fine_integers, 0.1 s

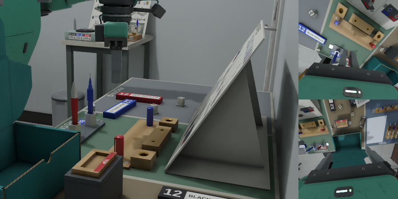R 442 -409 1140, 0 0 -100, 0 -100 0, 110. L 473 -101 964, 1 0 -100, 29 -96 0, 12. Camera 737 -879 1156, -22 93 -28, 97 25 4
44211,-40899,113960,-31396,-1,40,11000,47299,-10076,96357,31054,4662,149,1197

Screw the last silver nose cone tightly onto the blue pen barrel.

44211,-40901,113988,-31408,-7,17,11000,42689,-8338,98341,29448,10993,14,4
